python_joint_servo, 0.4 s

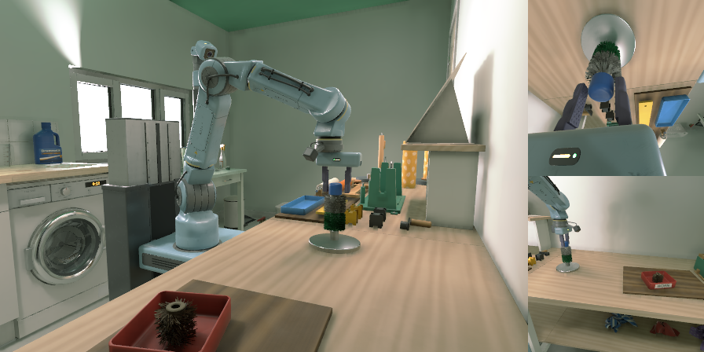R joints 35 22 35 96 -36 77 -109, 535 -76 968, 0 -1 -100, -100 -3 0, 42. Torso joints 386. Camera 748 -856 1091, -45 89 -12, 89 45 0
arm.servo_j([0.603, 0.391, 0.607, 1.684, -0.631, 1.345, -1.902])
arm.gripper.move(0.042)
torso.move(0.386)

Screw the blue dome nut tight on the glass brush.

arm.servo_j([0.713, 0.445, 0.748, 1.649, -0.729, 1.387, -2.685])
